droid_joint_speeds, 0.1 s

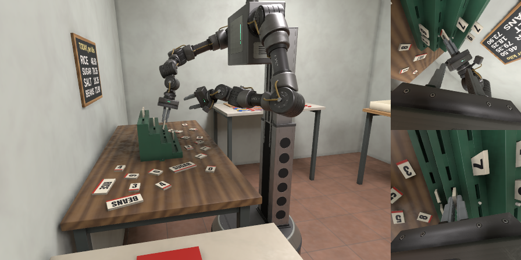R joints 72 9 -103 85 -59 -28 -113, 533 -23 140, 26 15 -95, 96 5 27, 7. L joints -3 35 -51 129 12 -28 -48, 402 72 243, 73 -62 -27, 46 17 87, 46. Torso joints 920. Base. Camera 520 1291 419, -11 -96 -25, -99 13 -4

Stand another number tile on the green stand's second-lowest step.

[0.00, 0.00, 0.00, 0.00, 0.00, 0.00, 0.00, 1.00, 0.00, 0.00, 0.00, -0.01, 0.00, 0.00, 0.00, 0.58, 0.000, 0.000, 0.000, 0.00]
